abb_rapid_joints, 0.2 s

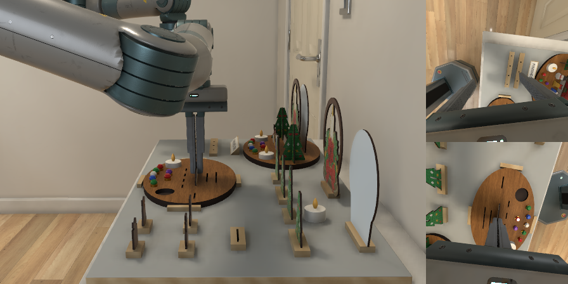R joints 66 32 -74 101 -110 97 -1, 595 -150 50, 0 0 -100, -91 41 0, 2. L joints 83 27 -85 91 -96 92 -37, 649 122 136, 0 0 -100, 98 -17 0, 128. Torso joints 714. Camera 247 -1041 343, 39 89 -24, 92 -40 -2
T_ROB_R: MoveAbsJ [65.9,32.1,-73.6,101.1,-109.7,96.5,-0.6], vmax, fine, tool0;
T_ROB_R: g_MoveTo 1.9;
T_ROB_L: MoveAbsJ [83.3,27.2,-84.6,90.5,-96.1,92.5,-37.1], vmax, fine, tool0;
T_ROB_L: g_MoveTo 127.7;
Set_torso [714.0];

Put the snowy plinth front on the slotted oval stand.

T_ROB_R: MoveAbsJ [66.0,32.2,-73.7,101.4,-109.7,96.5,-0.4], vmax, fine, tool0;
T_ROB_R: g_MoveTo 16.9;
T_ROB_L: MoveAbsJ [83.4,27.3,-84.5,90.8,-96.1,92.5,-36.9], vmax, fine, tool0;
